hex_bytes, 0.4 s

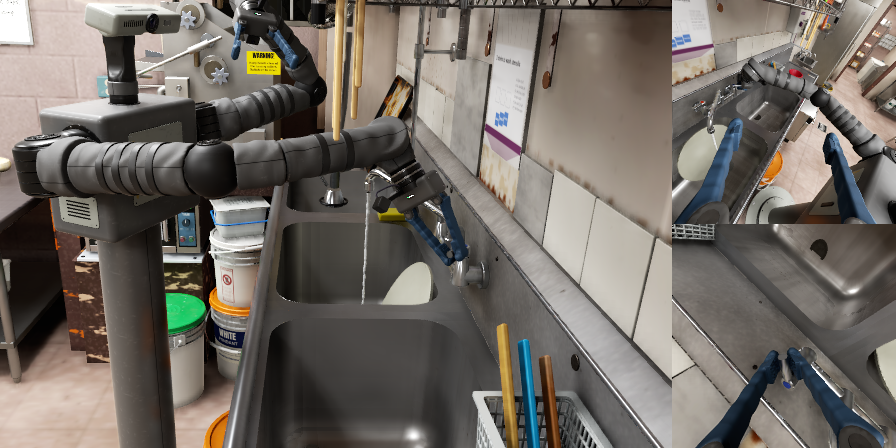R 241 440 1056, 54 80 -27, -58 59 56, 12. L -156 116 1414, 27 49 -83, -91 -16 -39, 124. Camera 1524, 1 34 94, 100 -3 0

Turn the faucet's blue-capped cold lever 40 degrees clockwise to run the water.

7FF7FF7E8800800800B6A800800800800800800000
